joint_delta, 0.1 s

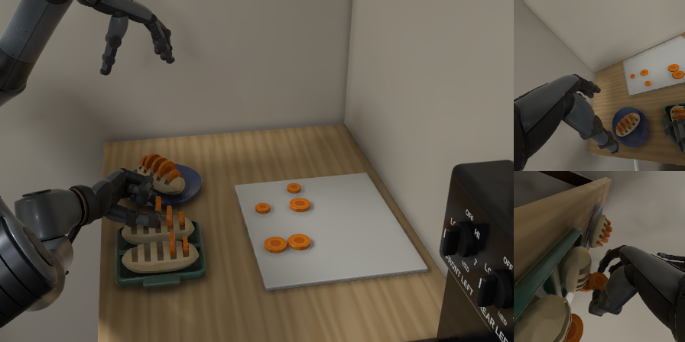R joints 12 59 -73 114 -66 -55 42, 460 -145 976, 85 -40 -32, 45 89 8, 21, tips 17 20 108, 26 71 109, 6 44 67, -13 42 59. L joints 31 -6 -32 117 -12 -115 35, 505 6 1187, 0 0 -100, -100 0 0, 96, tips 17 13 122, 29 -106 123, 6 -107 125, -18 -107 121. Torso joints 802. Base. Camera 26 -1090 1637, 48 72 -50, 83 -56 0

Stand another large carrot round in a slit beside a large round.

R499491497483489502511497t501501500i500496499m500500500r500500501 B500500500
